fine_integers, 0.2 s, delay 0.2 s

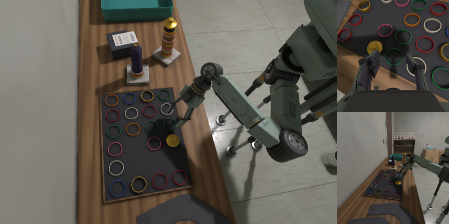R 714 79 70, 56 34 -76, 40 -91 -11, 68. Base. Camera 881 383 841, -17 -39 -91, -98 20 9
71357,7942,7019,-26933,-5157,-9473,6836,0,0,0

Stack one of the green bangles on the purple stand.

73554,8870,4044,-26943,-5157,-9468,6839,-1,0,0
